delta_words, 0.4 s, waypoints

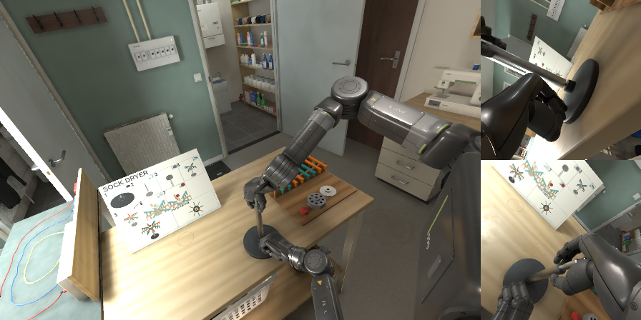R -25 559 529, 0 100 0, -67 0 74, 19, tips 16 28 124, 24 62 126, 6 63 125, -10 43 56, -22 42 51. L -18 737 477, -65 74 18, 37 52 -77, 0, tips 21 -44 80, 17 -48 125, 6 -43 75, -10 -40 66, -22 -38 60. Base. Camera 758, -8 56 82, 99 15 0

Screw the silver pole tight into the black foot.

R right 0 ccw 43 open 6t499498500i500504500m500503500r500500504l500498504 L down 10 near 1 tipright 1t499501500i502508497m500500501r500500500l500500500 B500500500
